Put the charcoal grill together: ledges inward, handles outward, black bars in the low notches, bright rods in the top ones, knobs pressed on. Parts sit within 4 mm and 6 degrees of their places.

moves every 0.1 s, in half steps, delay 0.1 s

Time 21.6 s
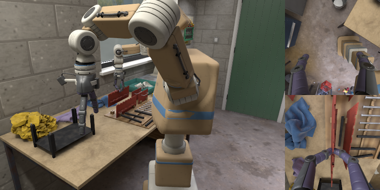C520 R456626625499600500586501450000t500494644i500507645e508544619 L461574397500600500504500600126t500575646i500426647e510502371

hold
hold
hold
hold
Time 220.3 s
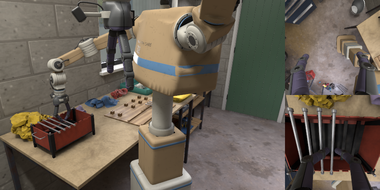C520 R389632515500600500556500583013t500484646i500514647e426536546 L489530363500600500460500592126t500575646i500426647e543459360

R504452501i500500499
R502456500
R504472503
Rt500501500
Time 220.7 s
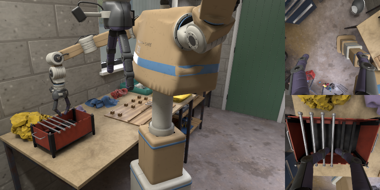C520 R389624515500600500556500583013t500484646i500514647e425533549 L489529363500600500460500592126t500575646i500426647e543459360

R504496501
hold
B499499501
B491495506
B478488514
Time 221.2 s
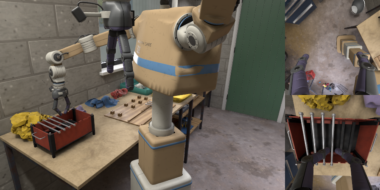C520 R390624515500600500555500583012t500485646i500514646e425533550 L489530363500600500460500592126t500575646i500426647e545459361

B467482522
B461478526
B465480524
R500498502 B476487516
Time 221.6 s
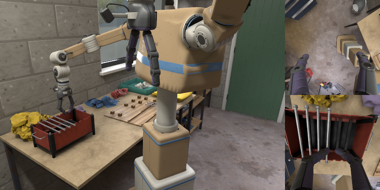C520 R398623520500600500550500587012t500485646i500514646e430533557 L507529375500600500454500589126t500575646i500426647e563459376

hold
hold
hold
hold
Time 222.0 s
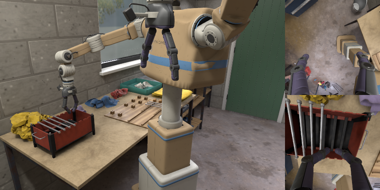C520 R399624520500600500548500588012t500485646i500514646e431532556 L510530377500600500452500588126t500575646i500426647e565459378

hold
hold
hold
hold
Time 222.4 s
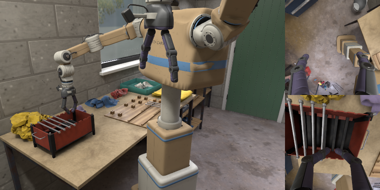C520 R399623521500600500548500587012t500485646i500514646e431532557 L511529378500600500453500588126t500575646i500426647e566459378

hold
hold
R521498517500512500500
R541498536500526500500
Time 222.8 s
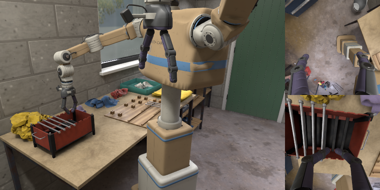C520 R399624520500600500549500587012t500485646i500514646e431533559 L510530377500600500452500588126t500575646i500426647e565459378

R561500557500540500500e513502581
R577502569500550500500e522506593
R587504577500558500500
R585504577500560500500
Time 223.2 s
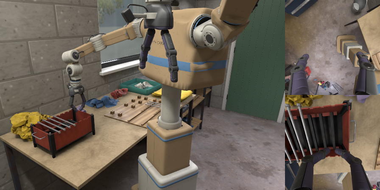C520 R412624532499600500573500568012t500485646i500514646e436534578 L511529377500600500452500588126t500575646i500426647e565459378

R585504577498560498500
R586504575498558498500
R586508575500558498500
R588512575500560498500
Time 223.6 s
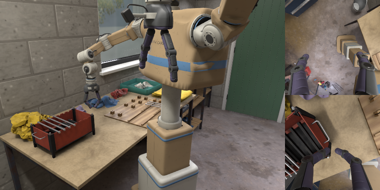C520 R430626548499600500595501532012t500485646i500514646e445533596 L511529377500600500452500588126t500575646i500426647e565459378

R586516575500560500500
R586516575500560500500
R586516575498558500500
R586516575498558500500
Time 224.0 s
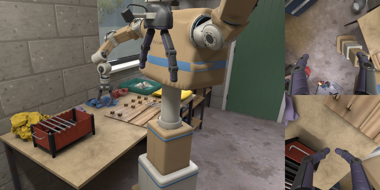C520 R447629563499600500599501490012t500485646i500514646e455527609 L511529378500600500452500588126t500575646i500426647e565459378

R584514574498558500500
R584516572500558498500
R586516573500558500500
R584516572498558500500
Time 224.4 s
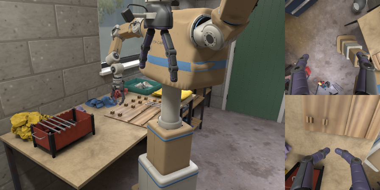C520 R464633579500600501587500450012t500485646i500514646e463519616 L511529378500600500452500588126t500575646i500426647e565459378

R584514574498558500500
R584514574500558502500
R586516575500560502500
R582516572500558502500
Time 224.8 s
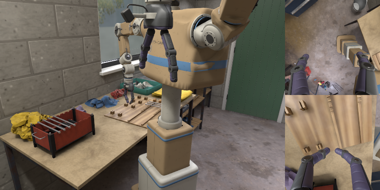C520 R482637594500600501559500419012t500485646i500514646e467517619 L511529378500600500452500588126t500575646i500426647e565459378

R582516572500558502500
R584514574500558502500
R584516574500560502500
R586516573500560500500
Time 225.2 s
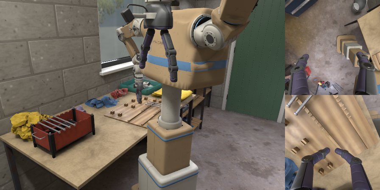C520 R499640610500600500520500402012t500485646i500514646e471524619 L511529378500600500452500588126t500575646i500426647e565459378

R584516572500558500500e537554500
R586516575500558500500e548558498
R582516572502558502500e560556499
R581516570502556502500e572552500
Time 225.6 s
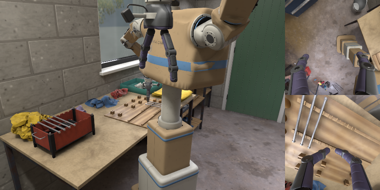C520 R516644625501600499479500402012t500485646i500514646e481536619 L511529378500600500452500588126t500575646i500426647e564458378

R567522556502546500500
R545526539502532500500
R522520519502516500500
hold
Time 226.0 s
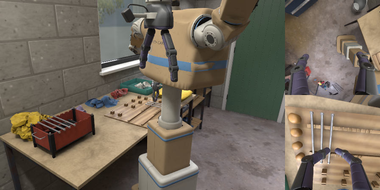C520 R528649636500600499451499413012t500485646i500514646e493543619 L511529378500600500452500588126t500575646i500426647e564459378

hold
hold
R500498500
R500502500
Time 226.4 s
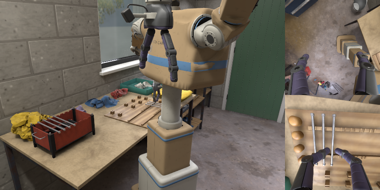C520 R528650636500600500451500413012t500485646i500514646e493543619 L511529378500600500452500588126t500575646i500426647e564459378

R500522500500502500500
R500542498
R500550500
R500548500
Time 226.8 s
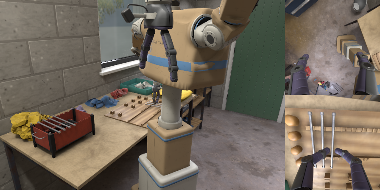C520 R528656636500600500450500413012t500485646i500514646e496548616 L511529378500600500452500588126t500575646i500426647e564459378

R500528500
hold
R500498500
hold
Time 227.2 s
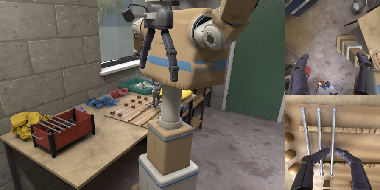C520 R528661636500600500450500413012t500485646i500514646e499550615 L511529378500600500452500588126t500575646i500426647e564459378

Rt500506500i500495500
R502500498
R500502498t500506500i500495500
R500502498t500502499i500499499
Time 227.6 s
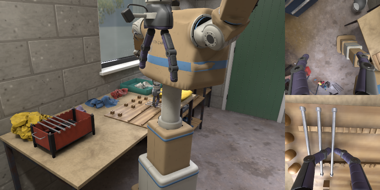C520 R528662636500600500450500413005t500490647i500511647e499551615 L511529378500600500452500588126t500575646i500426647e564459378

Rt500504498i500494497
Rt500506497i500491496
Ri500492497
hold
R500492498
R499470496500498500500
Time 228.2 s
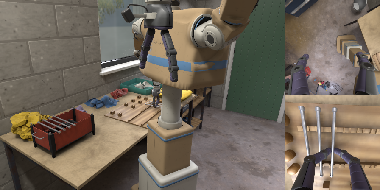C520 R528662636500600500450500413003t500490646i500510646e499550615 L511529378500600500452500588126t500575646i500426647e564459378

R490450490500492500500
R464446469500476500500
R438454447500458500500
R423462433500448500500
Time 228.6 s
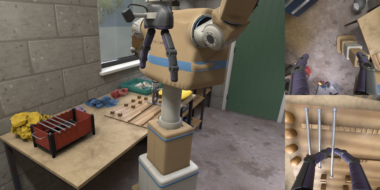C520 R523653632500600501460500408003t500490646i500511646e486542618 L511529378500600500452500588126t500575646i500426647e565459378

R420468429498446500500
R418470426498444500500
R420472427498444500500
R420472429498444500500
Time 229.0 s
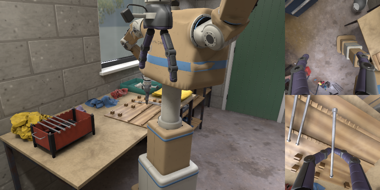C520 R505647617500600501499501400003t500490646i500511646e473530619 L510529378500600500452500588126t500575646i500426647e564459379

R418472426498442500500
R418470428500444500500
R418470428500444500500
R420472429498444500500
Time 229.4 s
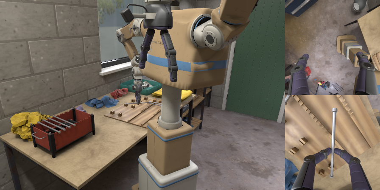C520 R488641602500600501538501408003t500490646i500511646e467520618 L510529378500600500452500588126t500575646i500426647e565459378

R420472429498444500500
R420472429500444500500
R418470428500444500500
R422472429500444500500
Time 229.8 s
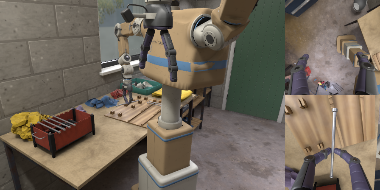C520 R470636587500600500572500430003t500490646i500511646e464517617 L511529378500600500452500588126t500575646i500426647e565459378

R418472428500444500500
R419472430502444500500e462530469
R419470430502444498500
R419470430502444500500
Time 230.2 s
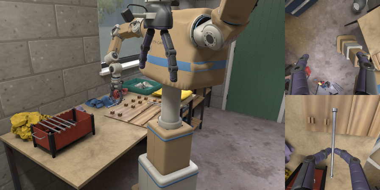C520 R453631572500600500594500465003t500490646i500511646e457523611 L511529378500600500452500588126t500575646i500426647e565458378

R420474429500444500500
R418480428500444500500
R418486428502444500500
R416492428502444500500
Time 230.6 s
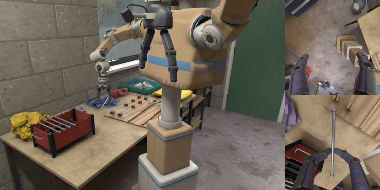C520 R435626557500600500600500504003t500490646i500511646e447529600 L511529378500600500452500588126t500575646i500426647e565458378

R416496426500444500500
R415498423500444500500
R418498426500444502500
R418496428500444502500
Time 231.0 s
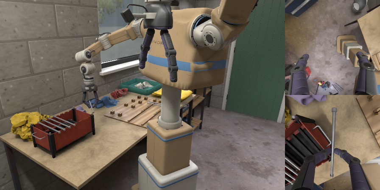C520 R417626542501600500590499543003t500490646i500511646e438534582 L510529377500600500452500588126t500575646i500426647e565458378

R417496430500444502500
R416498428500444502500
R423504433500448502500
R447518453501464504500
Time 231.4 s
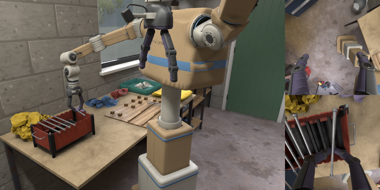C520 R400626527502600500566499575003t500490646i500511646e432533559 L511529377500600500452500588126t500575646i500426647e565458378

R469530475501480504500
R489524493500492502500
hold
hold
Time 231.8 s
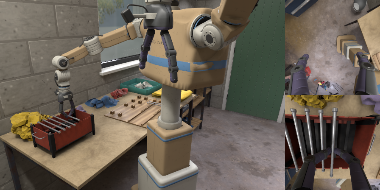C520 R393631521501600500555500583003t500490646i500511646e432535547 L511530377500600500452500588126t500575646i500426647e566459378

R505498505502500502500
hold
R503496503
hold
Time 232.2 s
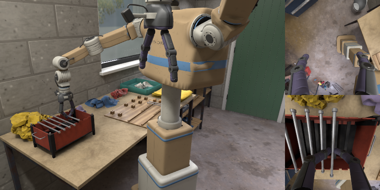C520 R393631522500600500555500583003t500490646i500511646e432535548 L511529377500600500452500588126t500575646i500426647e565459378

hold
hold
R505494503
hold
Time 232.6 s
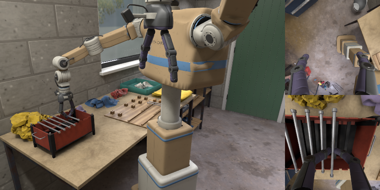C520 R393631522500600500555500583003t500490646i500511646e432535548 L511530377500600500452500588126t500575646i500426647e565459378

hold
hold
R504496501
hold
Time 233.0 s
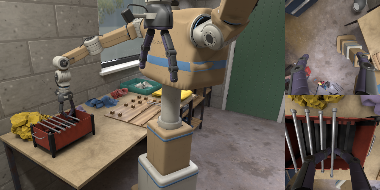C520 R393631522500600500555500583003t500490646i500511646e432535548 L511529377500600500452500588126t500575646i500426647e565459378

hold
hold
R506502501498500502500
R506510499
R506514499
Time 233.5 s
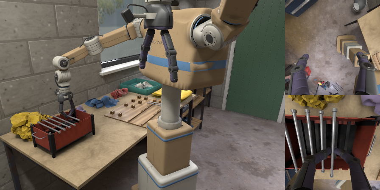C520 R394632522500600500555500583003t500490646i500511646e432536549 L511530377500600500452500588126t500575646i500426647e565459378

R504512499
R506506501
R503500503
hold
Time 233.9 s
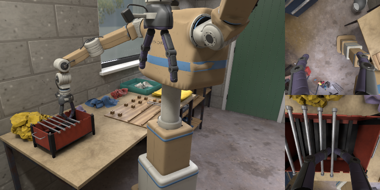C520 R394635521500600499555501583003t500490646i500511646e433537547 L511530377500600500452500588126t500575646i500426647e565459378

hold
R505498503t500504498i500494498
Rt500501499i500498499
R504496501t500499500i500501500
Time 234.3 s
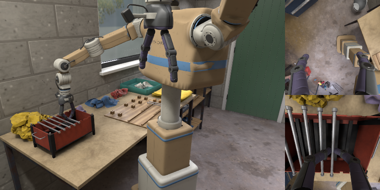C520 R394635522499600499555501583004t500490646i500511646e433537547 L511529377500600500452500588126t500575646i500426647e565459378

R504492501t500497500i500503500
R504488501t500497500i500503500
R505480503
R511462507498504500500t500497500i500501500
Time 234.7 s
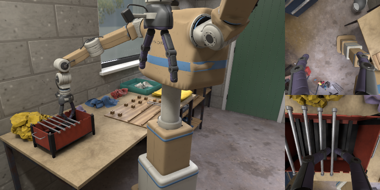C520 R394634521499600499555501583010t500487646i500514646e433536549 L511530377500600500452500588126t500575646i500426647e565459378

R519450515498510500500t500498500
R545460539500526500500
R572476563500542500500
R585490577500552500500
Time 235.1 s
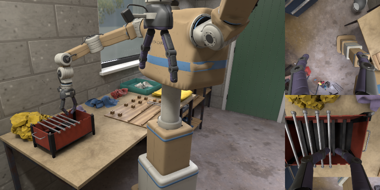C520 R400626526499600499565501576012t500485646i500514646e433534567 L511530377500600500452500588126t500575646i500426647e565459378

R591496578500556498500e532500606
R590498576498556498500e533494591
R590500576498554498500
R590504576499554496500
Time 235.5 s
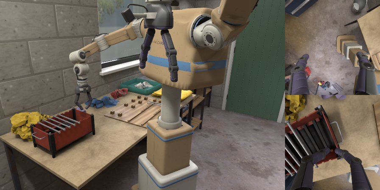C520 R418625542498600499590502544012t500485646i500514646e440533589 L511529378500600500452500588126t500575646i500426647e565459378

R590508576501554496500
R588512575500556498500
R588514573500556498500
R590514576498556498500
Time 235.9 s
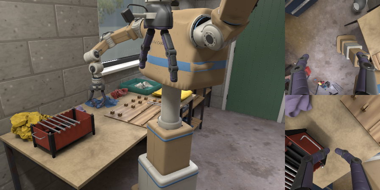C520 R436628558499600500600501506013t500485646i500514646e450529604 L511529378500600500452500588126t500575646i500426647e565459378

R588514573498554500500
R588514575500554500500
R588514575500554500500
R590516576498554498500
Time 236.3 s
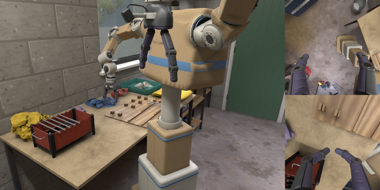C520 R453631573499600500595501467013t500485646i500514646e460521614 L511529378500600500452500588126t500575646i500426647e565459378

R588516573498554500500
R586514573498554500500
R588514573500556500500
R586514573500554500500
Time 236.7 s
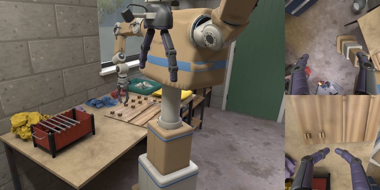C520 R471635589500600500575500434013t500485646i500514646e465515618 L511529378500600500452500588126t500575646i500426647e565459378

R586514575500554502500
R586514575500554502500
R586514575500556502500
R586514573498554502500
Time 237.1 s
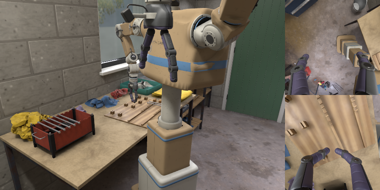C520 R489638605500600500544500410013t500485646i500514646e468519619 L511529378500600500452500588126t500575646i500426647e565459378

R586514573500554502500
R586514573500554500500
R587514571500554500500e535562498
R588516575500556500500
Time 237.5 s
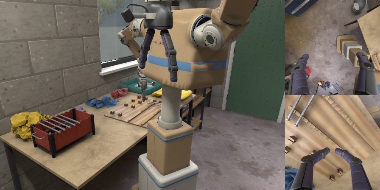C520 R507642620501600500506500400013t500485646i500514646e474530619 L511529378500600500452500588126t500575646i500426647e565459378

R586516573502556502500
R590514576502556500500
R587516571502554500500
R569522557502544500500
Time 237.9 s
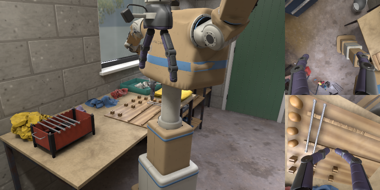C520 R525645636501600499467499406013t500485646i500514646e490541619 L511529378500600500452500588126t500575646i500426647e564459378

R545526539502530500500
R524518522502516500500
hold
hold
